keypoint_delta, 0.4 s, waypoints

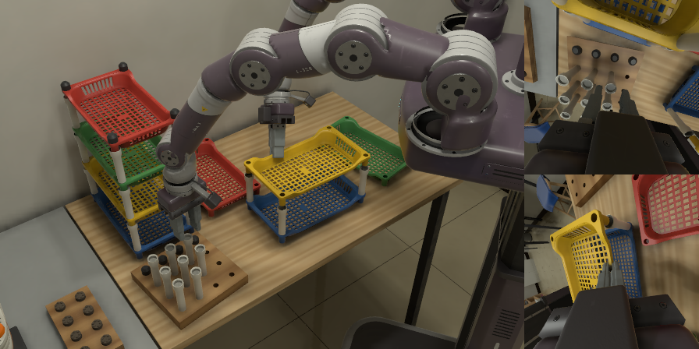R 20 890 1146, -2 81 -59, -47 51 72, 5. L -181 898 894, -1 100 1, 74 0 67, 34. Base. Camera 1037, -1 64 77, 100 2 0

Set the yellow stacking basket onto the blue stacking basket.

R500518500498502503503497497 L500500500500500500500500500 B500500500
